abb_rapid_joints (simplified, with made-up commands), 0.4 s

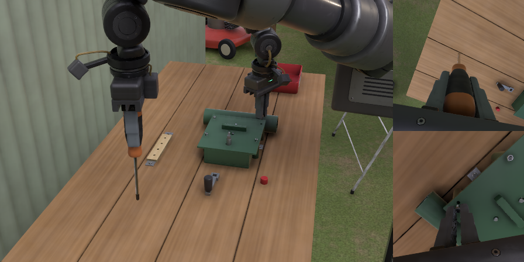R joints 96 14 -126 134 -60 -19 -130, 332 -156 86, 0 0 -100, 45 89 0, 8. L joints 131 53 -128 117 -76 19 -14, 450 391 293, 0 0 -100, 30 -95 0, 29. Torso joints 803. Base. Camera 98 1060 721, 29 -82 -49, -94 -33 -1
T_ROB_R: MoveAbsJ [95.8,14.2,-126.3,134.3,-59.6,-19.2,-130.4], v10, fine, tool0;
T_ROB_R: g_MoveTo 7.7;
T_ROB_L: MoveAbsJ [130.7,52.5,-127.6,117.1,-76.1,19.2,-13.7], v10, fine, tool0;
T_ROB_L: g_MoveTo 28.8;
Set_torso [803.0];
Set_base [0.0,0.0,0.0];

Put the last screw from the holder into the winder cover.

T_ROB_R: MoveAbsJ [94.2,14.2,-126.8,133.2,-59.5,-20.4,-131.4], v30, fine, tool0;
T_ROB_R: g_MoveTo 0.0;
T_ROB_L: MoveAbsJ [130.8,52.5,-127.6,117.1,-76.1,19.3,-13.8], v10, fine, tool0;
T_ROB_L: g_MoveTo 0.4;
